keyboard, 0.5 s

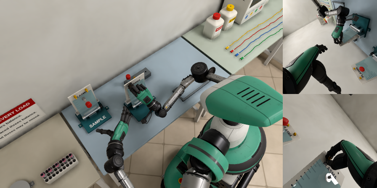R -86 985 663, -62 1 79, -30 -93 -22, 2, tips 14 37 124, 23 51 125, 5 58 124, -10 43 56, -22 42 51. L -160 873 407, -60 25 76, -78 -1 -62, 96, tips 15 27 114, 21 -121 115, 4 -122 115, -13 -122 112, -28 -117 92. Base. Camera 1201, -2 85 53, 100 3 0

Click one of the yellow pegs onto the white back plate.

R> d1 s2 x2 thumb 1 2 -2 index 0 -1 -1 middle 0 1 1
